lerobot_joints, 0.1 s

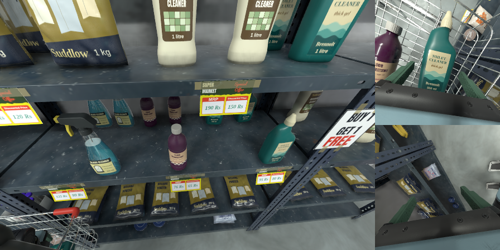R joints -18 22 7 115 -145 46 -91, 272 -331 649, 49 20 -85, -87 9 -48, 110. L joints -3 38 16 71 37 -62 96, 177 633 568, -7 15 -99, 88 48 1, 110. Torso joints 446. Base. Head 10 39. Camera 176 15 1370, 77 14 -63, 17 -98 0
{"right_j1.pos": -17.6, "right_j2.pos": 22.1, "right_j3.pos": 6.8, "right_j4.pos": 115.2, "right_j5.pos": -144.6, "right_j6.pos": 46.3, "right_j7.pos": -90.9, "right_grip.pos": 100, "left_j1.pos": -2.8, "left_j2.pos": 37.5, "left_j3.pos": 16.4, "left_j4.pos": 71.1, "left_j5.pos": 36.5, "left_j6.pos": -62.3, "left_j7.pos": 96.4, "left_grip.pos": 100, "t1.pos": 445.6, "forward.pos": 0.0, "left.pos": 0.0, "turn_left.pos": 0.0, "pan.pos": 10.1, "tilt.pos": 39.0}

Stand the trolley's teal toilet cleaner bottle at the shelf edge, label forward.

{"right_j1.pos": -17.6, "right_j2.pos": 22.0, "right_j3.pos": 6.8, "right_j4.pos": 115.2, "right_j5.pos": -144.6, "right_j6.pos": 46.3, "right_j7.pos": -90.9, "right_grip.pos": 100, "left_j1.pos": 0.1, "left_j2.pos": 36.9, "left_j3.pos": 15.0, "left_j4.pos": 65.9, "left_j5.pos": 36.1, "left_j6.pos": -59.6, "left_j7.pos": 94.4, "left_grip.pos": 100, "t1.pos": 445.6, "forward.pos": -0.1, "left.pos": -0.1, "turn_left.pos": 0.0, "pan.pos": 10.1, "tilt.pos": 39.0}
